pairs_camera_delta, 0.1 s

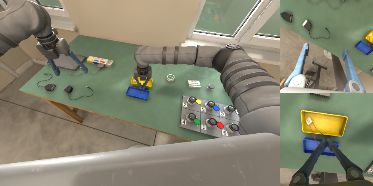R 15 -43 728, 0 54 84, 100 -4 3, 0. L -349 -111 560, 0 54 84, 99 -11 7, 124. Camera 633, 0 -55 -84

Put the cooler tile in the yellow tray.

R: position x=+0 y=+0 z=+0 grip=+13
